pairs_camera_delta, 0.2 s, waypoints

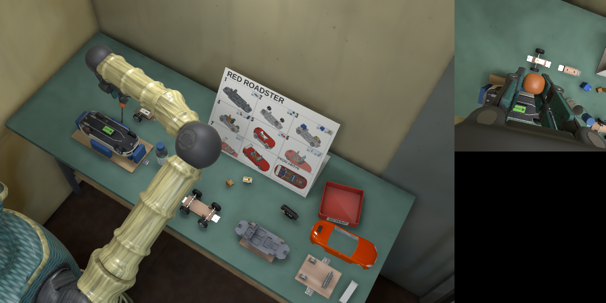R -359 -198 1738, 9 34 94, 84 47 -25, 29. Camera 2355, 1 -50 -87

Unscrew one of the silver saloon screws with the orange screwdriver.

position x=-8 y=+8 z=-9 rotation rx=-3.8 ry=-2.0 rz=+1.1 grip=-1
